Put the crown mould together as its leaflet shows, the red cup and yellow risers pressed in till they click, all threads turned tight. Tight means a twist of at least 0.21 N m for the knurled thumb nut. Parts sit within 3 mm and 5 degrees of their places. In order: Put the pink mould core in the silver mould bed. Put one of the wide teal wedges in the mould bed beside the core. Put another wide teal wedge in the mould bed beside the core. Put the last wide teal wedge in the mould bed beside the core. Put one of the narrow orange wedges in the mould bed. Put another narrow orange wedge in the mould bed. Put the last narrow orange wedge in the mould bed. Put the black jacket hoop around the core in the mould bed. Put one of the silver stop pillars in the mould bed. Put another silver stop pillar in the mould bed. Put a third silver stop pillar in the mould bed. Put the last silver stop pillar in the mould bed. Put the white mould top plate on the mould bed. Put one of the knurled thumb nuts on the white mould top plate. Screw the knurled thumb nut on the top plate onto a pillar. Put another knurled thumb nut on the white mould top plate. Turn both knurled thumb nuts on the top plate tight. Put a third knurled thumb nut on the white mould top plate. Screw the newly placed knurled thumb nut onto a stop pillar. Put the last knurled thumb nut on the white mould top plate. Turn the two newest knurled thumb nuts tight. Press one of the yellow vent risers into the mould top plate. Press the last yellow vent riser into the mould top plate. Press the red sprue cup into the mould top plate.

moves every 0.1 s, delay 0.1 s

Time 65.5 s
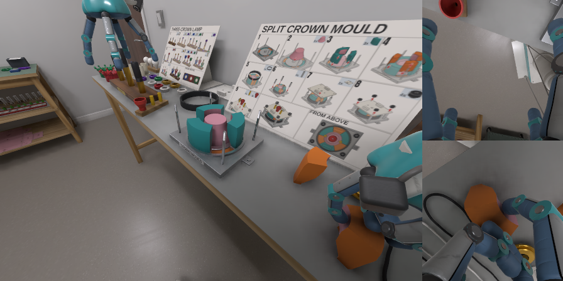C538 R547547269500600500550500586000t500522581i521500623m500495605r474500624e619492260 L446514350500600499595500531126t500573623i573500623m500427623r427500623e396443301 E511538

Rt500501503r506500499
Rt500501504
Ri498500499r505500498
Rt500501501i497500499r506500498
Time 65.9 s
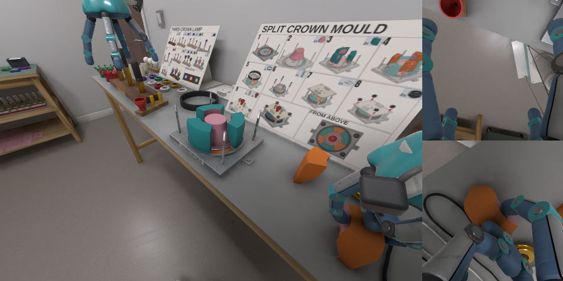C538 R547547269500600500550500586000t500522582i521500624m500495606r478500624e619492260 L446514350500600499595500531126t500573623i573500623m500427623r427500623e396443301 E511538

Ri496500498r508500497
Ri494500498r509500496
Ri493500498r509500497
Ri492500498r509500497
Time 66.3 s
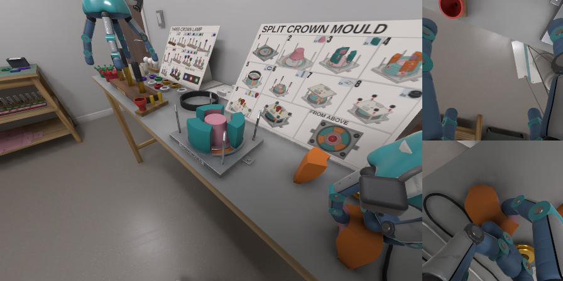C538 R547547269500600500550500586000t500522581i522500624m500495605r480500623e619492260 L446514350500600499595500531126t500573623i573500623m500427623r427500623e396443301 E511538

R499497499
R498488500500501500500
R496478503500502500500
R489469512500506500500
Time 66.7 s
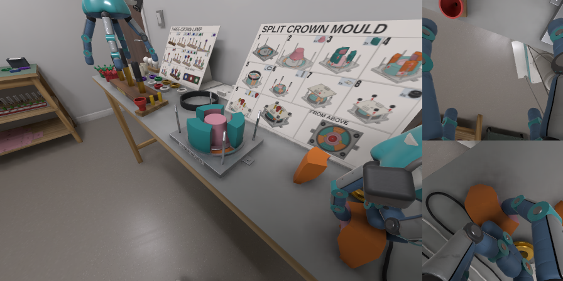C538 R546542270500600500552500586000t500522581i522500624m500495605r480500623e618490262 L446514350500600499595500531126t500573623i573500623m500427623r427500623e396443301 E511538

R482464521500510500500
R475465529500514500500
R470469533500516500500
R468473536500517500500
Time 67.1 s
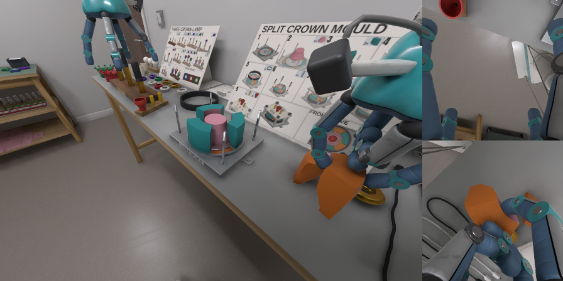C538 R536528281500600499567501574000t500522581i522500624m500495605r480500623e607482272 L446514350500600499595500531126t500573623i573500623m500427623r427500623e396443301 E511538

R467476537501517500500e463480523
R467478537501517500500e465475520
R466480538501516500500e463479517
R466484539501516500500e458485515
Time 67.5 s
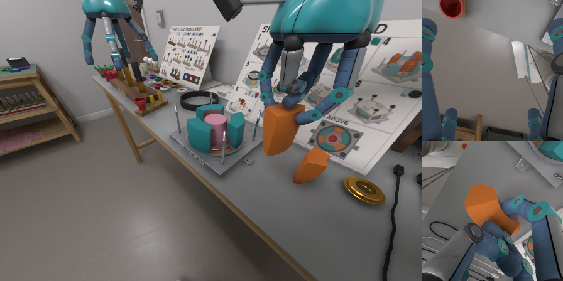C538 R521518298500600500584500554000t500522581i522500624m500495605r480500623e591473281 L446514350500600499595500531126t500573623i573500623m500427623r427500623e396443301 E511538

R466490539501516500500
R469503535501514500500
R475514529501511500500
R485520517501507500500
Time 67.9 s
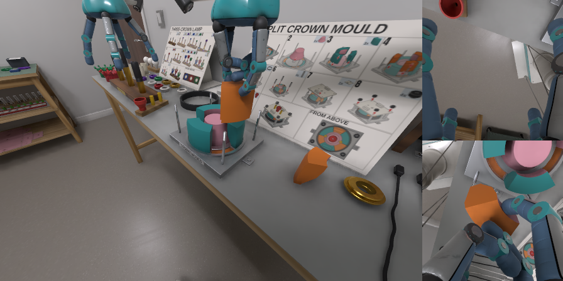C538 R507519314501600499594500535000t500522581i522500624m500495605r480500623e574472285 L446514350500600499595500531126t500573623i573500623m500427623r427500623e396443301 E511538

R494519507501503500500
R499511501
R500503499
hold
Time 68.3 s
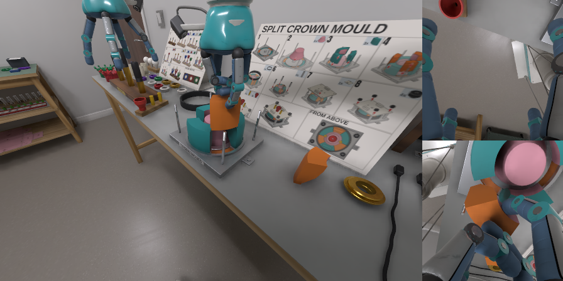C538 R506525316501600500595499533000t500522581i522500624m500495605r480500623e571474285 L446514350500600499595500531126t500573623i573500623m500427623r427500623e396443301 E511538

hold
R501499497502501501500
R501501496503501501500
R501502497503500501500
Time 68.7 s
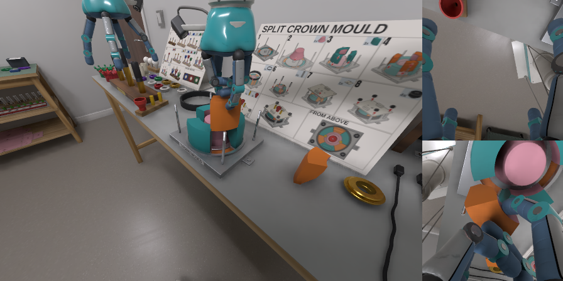C538 R506526315500600502595499532000t500522581i522500624m500495605r480500623e573475285 L446514350500600499595500531126t500573623i573500623m500427623r427500623e396443301 E511538

R500502498
R500507499500500500500
R500513499
R499517499
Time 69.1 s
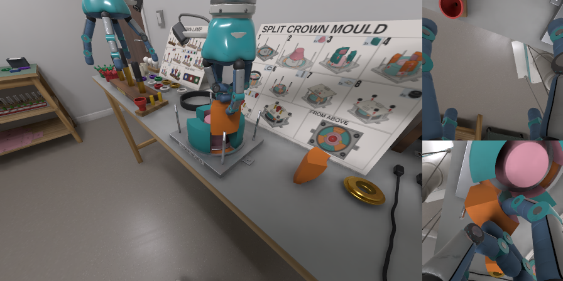C538 R506530315499600503595499532000t500522581i522500624m500495605r480500623e573477285 L446514350500600499595500531126t500573623i573500623m500427623r427500623e396443301 E511538

R499519500
R500519499
R500518499
R499513501
